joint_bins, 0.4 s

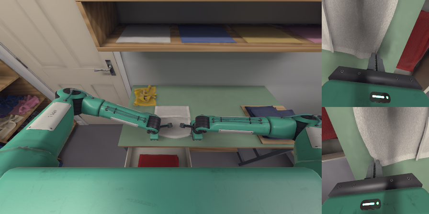R joints 60 51 -100 120 46 -70 -12, 428 -211 835, 15 1 -99, 99 3 15, 4. L joints 72 22 -113 112 52 -71 10, 427 36 838, 15 -1 -99, -99 2 -15, 3. Torso joints 742. Base. Head 0 52. Camera 127 -1 1526, 61 0 -79, 0 -100 0

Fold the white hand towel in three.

128 128 128 128 128 128 128 14 128 128 128 128 128 128 127 0 128 128 128 128 128 128
